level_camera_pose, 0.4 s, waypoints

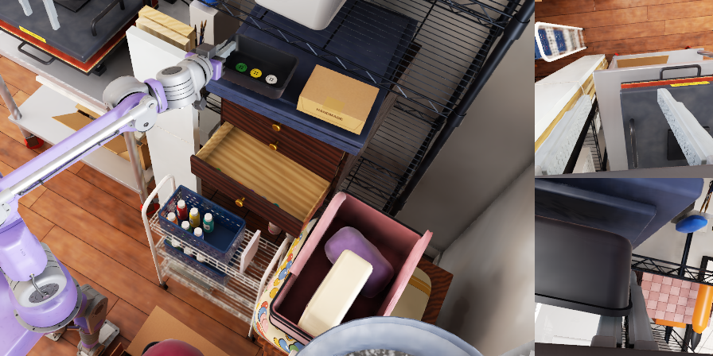R -12 908 890, 42 33 84, -91 12 41, 3. L -502 1008 1046, 0 100 0, -87 0 49, 80. Camera 2251, 7 86 50, 100 -9 0
R497727473542533584409512541003 L375752512500600500413500549080

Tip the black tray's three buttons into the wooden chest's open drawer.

R486727455549534580415499553004 L374752512
